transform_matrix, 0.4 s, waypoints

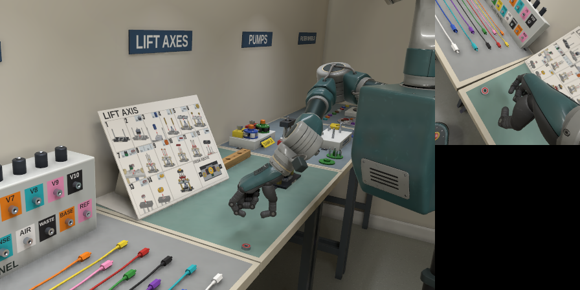R 310 187 53, -1 -1 -100, 62 79 -1, 20, tips 17 22 107, 17 71 108, 6 43 74, -10 41 66, -21 39 59. Base. Camera -406 837 504, 77 -57 -27, -58 -81 5
matrix: -0.788 0.616 -0.009 0.310 0.616 0.788 -0.006 0.187 0.003 -0.011 -1.000 0.053; gripper: 0.020; thumb: 0.017 0.022 0.107; index: 0.017 0.071 0.108; middle: 0.006 0.043 0.074; ring: -0.010 0.041 0.066; little: -0.021 0.039 0.059
base: 0.000 0.000 0.000

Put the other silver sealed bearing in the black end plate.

matrix: -0.818 0.575 -0.012 0.280 0.575 0.818 -0.007 0.228 0.005 -0.013 -1.000 0.031; gripper: 0.021; thumb: 0.017 0.022 0.106; middle: 0.006 0.043 0.075; ring: -0.010 0.040 0.066; little: -0.021 0.039 0.060
